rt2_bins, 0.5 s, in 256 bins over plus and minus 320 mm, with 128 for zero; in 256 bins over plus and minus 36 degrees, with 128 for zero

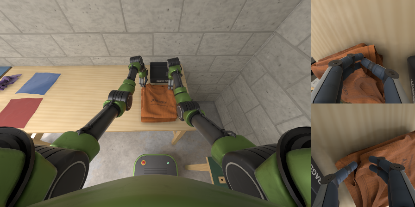R 702 -128 83, -31 -1 -95, -95 11 30, 27, tips 0 -23 146, 12 21 147, -12 21 147. L 726 101 73, -34 -1 -94, 84 -45 -30, 0, tips 0 5 141, 12 -8 145, -12 -7 144. Base. Head 0 58. Camera 105 0 771, 53 0 -85, 0 -100 0

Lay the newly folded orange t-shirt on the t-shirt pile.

0 127 128 124 128 136 128 201 128 128 128 128 128 128 128 128 128 128 128 128 128 128 128 255 128 128 128 128 128 128 128 128 128 128 128 128 128 128
